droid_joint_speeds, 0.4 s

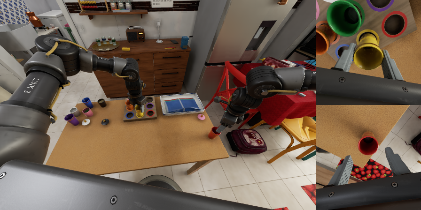R joints 110 39 -122 119 -66 4 -73, 457 -277 138, 0 0 -100, 87 -49 0, 66. L joints 100 24 -118 96 -65 7 132, 537 201 92, 0 0 -100, -49 -87 1, 51. Torso joints 741. Base. Camera 127 12 633, 64 10 -76, 15 -99 0

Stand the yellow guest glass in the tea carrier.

[0.00, 0.00, 0.00, 0.00, 0.00, 0.00, 0.00, 0.40, -0.08, -0.01, -0.02, -0.05, 0.04, -0.05, -0.03, 0.59, 0.000, 0.000, 0.000, 0.000]
